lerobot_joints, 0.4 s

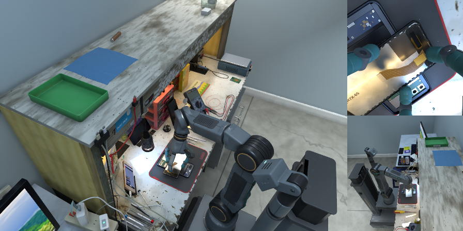R joints 18 -8 114 -12 97 -83, 336 -11 787, -1 31 -95, 85 51 16, 67, tips 0 -43 146, 32 18 145, -38 23 146. Torso joints 115. Camera 93 568 1689, 30 -67 -68, -89 -45 4
{"j1.pos": 17.9, "j2.pos": -8.1, "j3.pos": 113.7, "j4.pos": -12.2, "j5.pos": 97.3, "j6.pos": -83.5, "grip.pos": 47, "thumb_x.pos": 0.0, "thumb_y.pos": -42.9, "thumb_z.pos": 146.0, "index_x.pos": 31.8, "index_y.pos": 18.4, "index_z.pos": 145.4, "middle_x.pos": -37.8, "middle_y.pos": 22.9, "middle_z.pos": 146.4, "t1.pos": 115.4}

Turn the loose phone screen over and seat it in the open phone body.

{"j1.pos": 17.5, "j2.pos": -8.4, "j3.pos": 113.2, "j4.pos": -12.4, "j5.pos": 98.0, "j6.pos": -83.2, "grip.pos": 66, "thumb_x.pos": 0.0, "thumb_y.pos": -55.3, "thumb_z.pos": 146.5, "index_x.pos": 46.6, "index_y.pos": 26.8, "index_z.pos": 146.1, "middle_x.pos": -46.9, "middle_y.pos": 26.5, "middle_z.pos": 146.4, "t1.pos": 115.4}
